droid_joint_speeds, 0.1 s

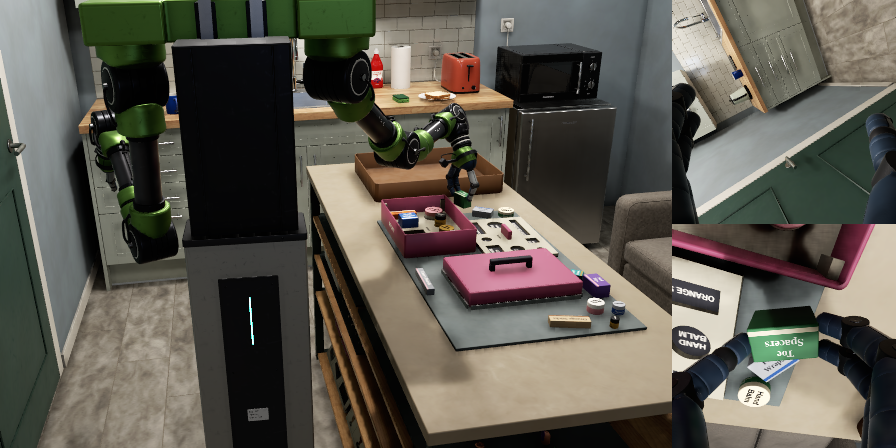R joints 39 44 54 -38 -112 -72, 515 -656 91, 3 -3 -100, 92 39 2, 47, tips 0 -32 145, 12 32 147, -12 32 147. L joints 26 -3 142 0 -109 -48, 499 350 247, 89 -10 -45, -36 45 -81, 126, tips 0 75 145, 12 -74 147, -12 -74 147. Torso joints 688. Base. Camera -1467 -47 827, 92 -10 -38, -11 -99 -2

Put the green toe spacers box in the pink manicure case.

[-0.07, -0.58, 1.33, -0.29, 0.03, -0.97, 0.75, 0.000, 0.000, 0.000, 0.000, 0.000, 0.000, 0.000, 0.000, 0.000, 0.00, 0.00, 0.00, 0.00, 0.00, 0.00, 0.00, 0.000, 0.000, 0.000, 0.000, 0.000, 0.000, 0.000, 0.000, 0.000, 0.000, 0.000, 0.000, 0.00]
